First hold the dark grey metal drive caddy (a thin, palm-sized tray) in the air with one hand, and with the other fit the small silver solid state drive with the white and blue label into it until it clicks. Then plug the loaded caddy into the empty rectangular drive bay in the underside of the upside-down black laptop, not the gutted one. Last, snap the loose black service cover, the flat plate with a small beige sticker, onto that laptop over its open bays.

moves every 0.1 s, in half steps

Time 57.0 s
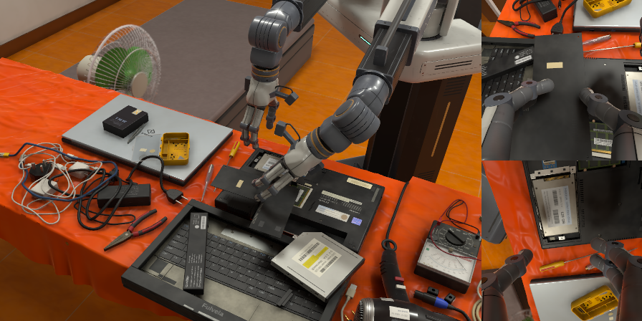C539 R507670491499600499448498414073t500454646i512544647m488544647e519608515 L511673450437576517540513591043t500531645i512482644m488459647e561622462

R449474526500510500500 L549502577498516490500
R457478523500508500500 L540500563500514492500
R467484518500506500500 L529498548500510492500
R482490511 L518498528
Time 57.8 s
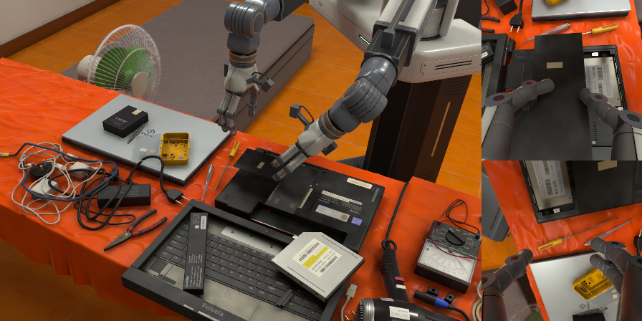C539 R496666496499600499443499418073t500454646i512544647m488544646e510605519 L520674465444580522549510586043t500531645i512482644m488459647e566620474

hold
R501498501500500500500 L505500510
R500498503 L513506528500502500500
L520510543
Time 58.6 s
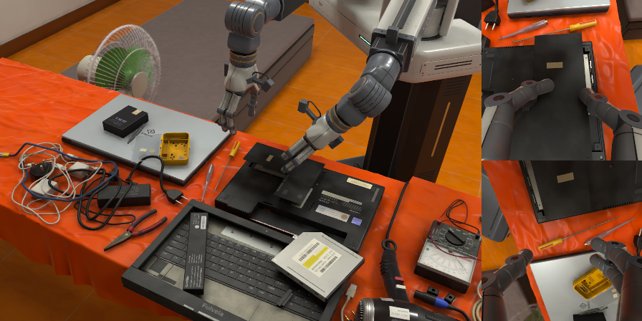C539 R496666496499600499442498418073t500454646i512544647m488544646e510604519 L526678477444580523550510586043t500531645i512482644m488459647e572624486

L512508525
L509512517
L503518508
L501516501
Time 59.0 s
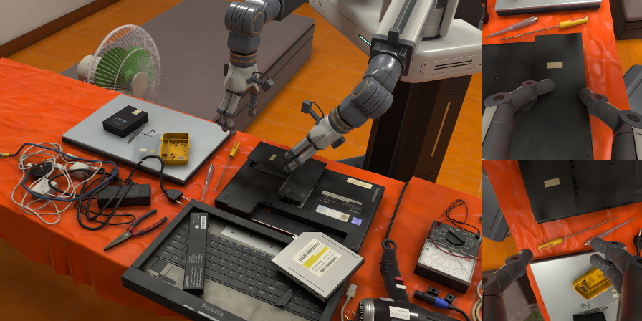C539 R496666496499600499442498418073t500454646i512544647m488544646e510604519 L528682482444579524551510586043t500531645i512482644m488459647e573626489

hold
hold
hold
L501500501499500499500
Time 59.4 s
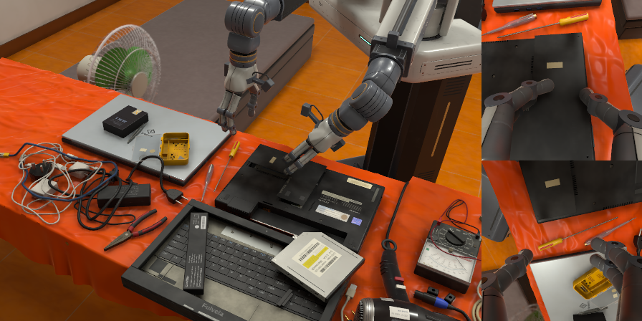C539 R496666496499600499442498418073t500454646i512544647m488544646e510604519 L528683482444580524551510586043t500531645i512482644m488459647e573627489

L501504501
L501506501497500500500
L501506501497498500500
L501506501
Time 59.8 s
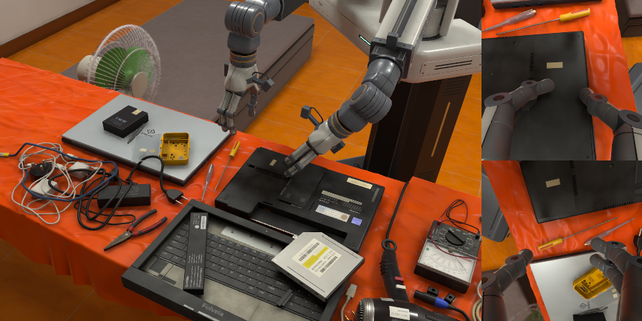C539 R496666496499600499442498418073t500454646i512544647m488544646e510604519 L528685481444580522550511586043t500531645i512482644m488459647e573628490

L501506501499500499500
hold
hold
Lm500518497
Lt500493498i500495501m500513498
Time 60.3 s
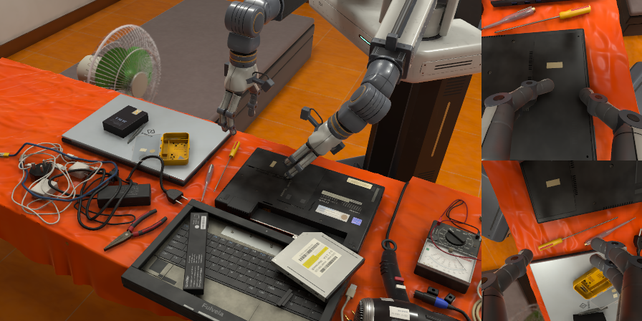C539 R496666496499600499442498418073t500454646i512544647m488544646e510604519 L529686481445581522550511586043t500531645i512482644m488459647e573628490

Lt500504500i500483503m500505500
Lt500512500i500476502m500499499
Lt500514500i500480501m500497499
Lt500515500
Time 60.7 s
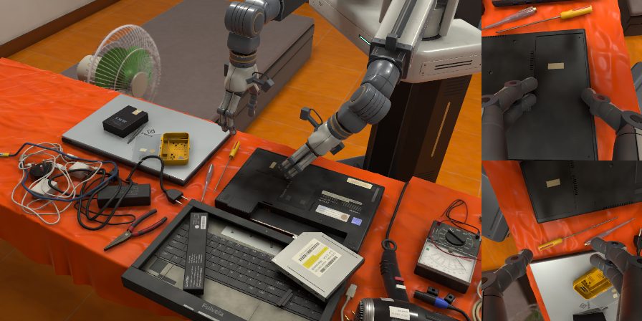C539 R496666496499600499442498418073t500454646i512544647m488544646e510604519 L528686481445581521550511586058t500534644i512460646m488458646e573628490

Lt500516501i500495500
Lt500517500m500499500
L502500507t500519501
Lt500520500
Lt500521500
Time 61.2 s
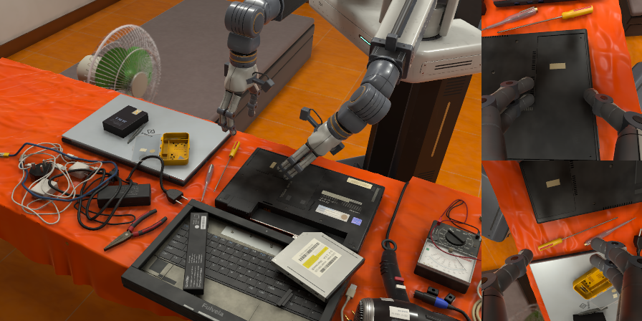C539 R496666496499600499442498418073t500454646i512544647m488544646e510604519 L528685481445581521550511586063t500537644i512457646m488457646e573628489

Lt500522500
Lt500523500
Lt500504500
Lt500490501
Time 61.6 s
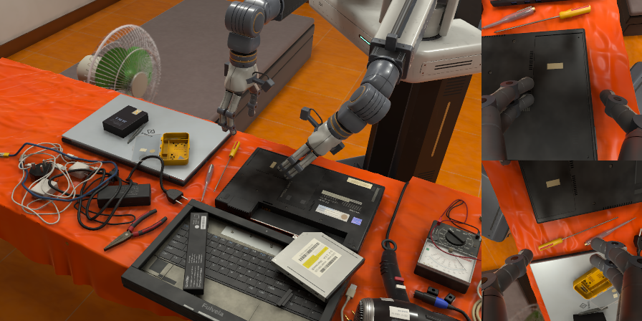C539 R496666496499600499442498418073t500454646i512544647m488544646e510605519 L528686482445581522550511586082t500556645i512457646m488456646e573629490

Lt500487501m500501501
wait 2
Lt500498500
Lt500501500i500501500m500502500
Lt500494500i500505500m500506500
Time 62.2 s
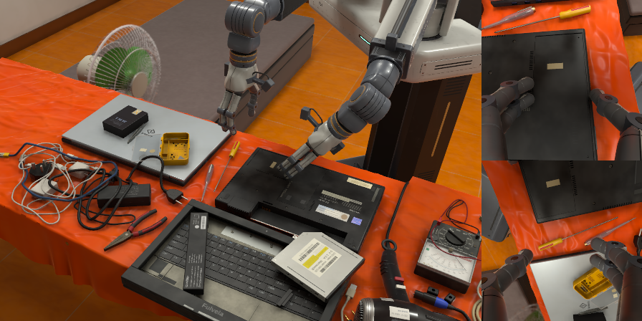C539 R496666496499600499442498418073t500454646i512544647m488544646e510604519 L528686482445581521550511586071t500545646i512457646m488457647e573629490

Lt500489499i500509500m500510499
L501496501t500490499i500507500m500509499
L501486501t500495500i500502500m500504500
L500474500t500507500i500493500m500493500
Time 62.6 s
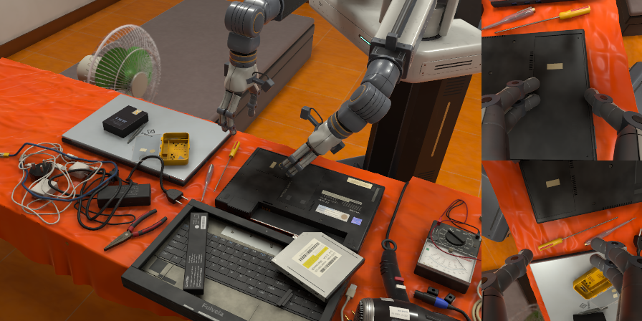C539 R496666496499600499442498418073t500454646i512544647m488544646e510605519 L528685482445581522550511586056t500537645i512464646m488465646e573628490

L500478500t500508500
Lt500507500m500494500
Lt500502500
hold
hold
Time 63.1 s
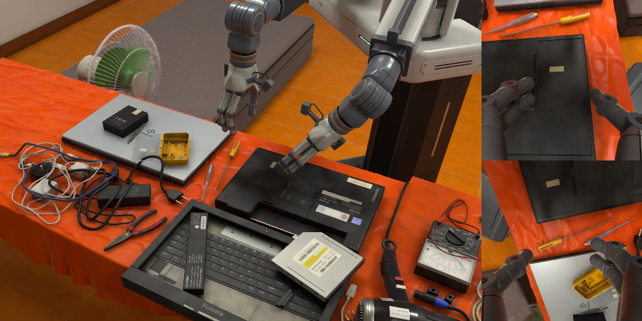C539 R496666496499600499442498418073t500454646i512544647m488544646e510604519 L528682481445581522550511586070t500544645i512457646m488457646e573626490

hold
L499498501t500491500i500509500m500509500
L496498499t500488500i500512500m500512500
L494498497t500488500i500512500m500512500
L494498497t500496500i500503500m500503500
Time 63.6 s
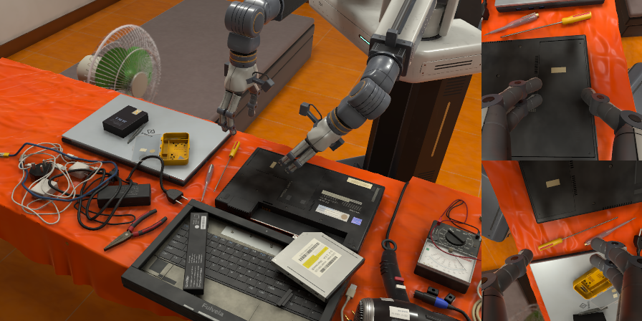C539 R496666496499600499442498418073t500454646i512544647m488544646e510604519 L528683481445581522550511586050t500534645i512467647m488467646e572626489

L497502500t500495499i500504499m500504499
L499506501t500497500i500503500m500503500
L499508501t500495500i500505500m500505500
L500508500
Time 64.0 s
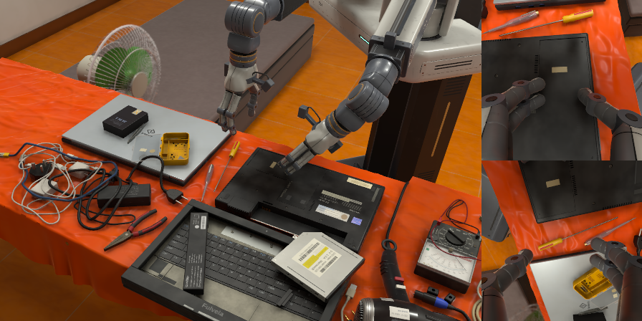C539 R496666496499600499442498418073t500454646i512544647m488544646e510604519 L527684481445581522550511586041t500529645i512471646m488471646e572627489

L501508501t500496500
L501506501t500490498i500507499m500507499
L500504503t500498500i500502500m500502500
Lt500503501i500500501m500501501
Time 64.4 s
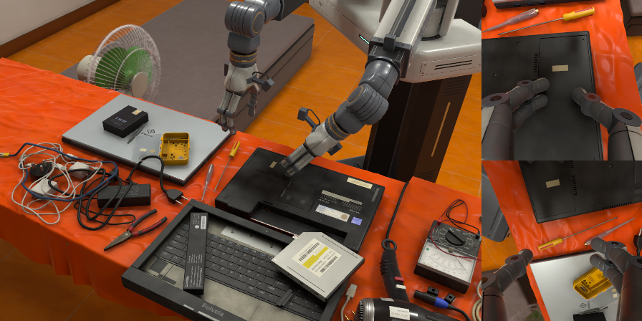C539 R496665496499600499442498418073t500454646i512544647m488544646e510604519 L527686480445580521550512586030t500522645i512476646m488474646e572629489

Lt500505501i500498501
hold
L501500501t500506500i500496500m500497501
L501484501t500515500i500488500m500487501
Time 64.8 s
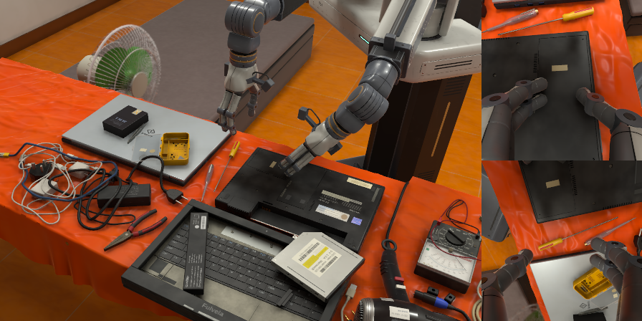C539 R496666496499600499442498418073t500454646i512544647m488544646e510605519 L527685481445581521550512586039t500529645i512473647m488473647e572628489

L503466500t500522500i500480500m500476500
L504446496t500518500i500482500
L508434491t500510500m500489499
L511424485m500497499
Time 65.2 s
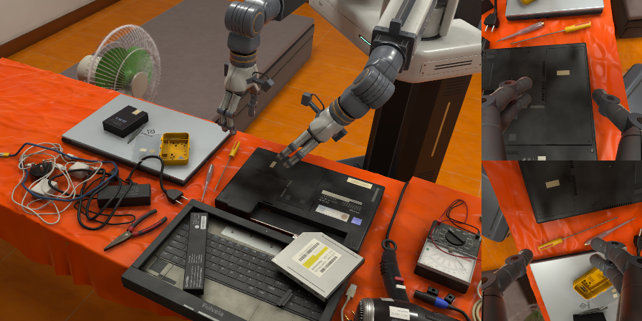C539 R496666496499600499442498418073t500454646i512544647m488544646e510604519 L528673479445581522550511586078t500548646i512454647m488452647e573620489

L515420481
L515424481
L514430485
L512442490501500501500
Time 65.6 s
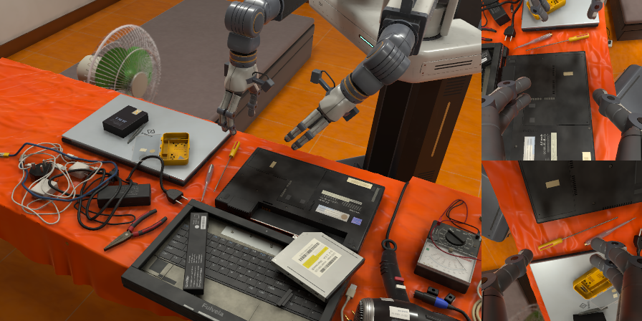C539 R496666496499600499442498418073t500454646i512544647m488544646e510604519 L531658475445581522550511586079t500549646i512453647m488452646e575608486

L511456494
L507474498
hold
hold
hold
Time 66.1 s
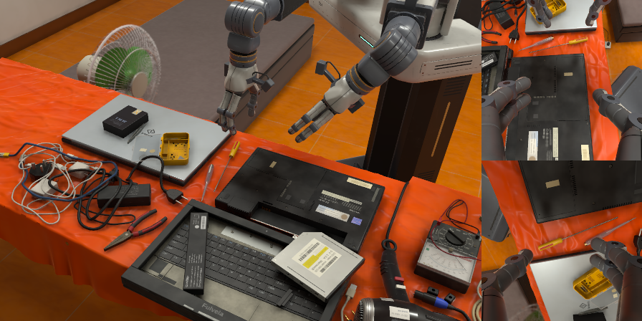C539 R496666496499600499442498418073t500454646i512544647m488544646e510604519 L532654474445580522550511586079t500549646i512453647m488452646e576604484

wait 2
L499498501
hold
L500498503
hold
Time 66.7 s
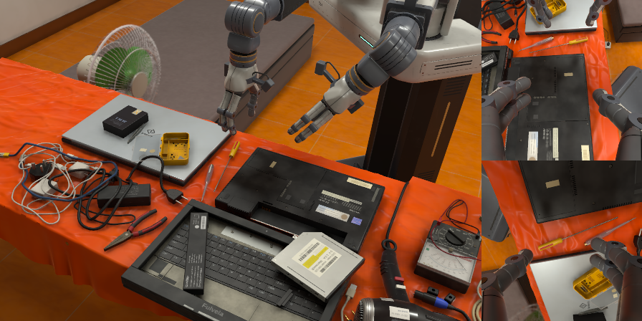C539 R496666496499600499442498418073t500454646i512544647m488544646e510604519 L532654474445580522550511586079t500549646i512453647m488452646e576604484

hold
hold
hold
hold
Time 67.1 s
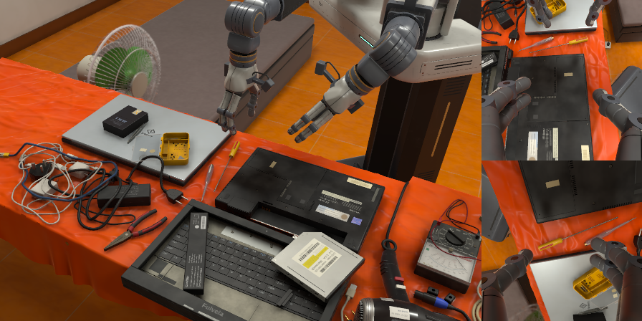C539 R496666496499600499442498418073t500454646i512544647m488544646e510604519 L532654474445580522550511586079t500549646i512453647m488452646e576604484

done
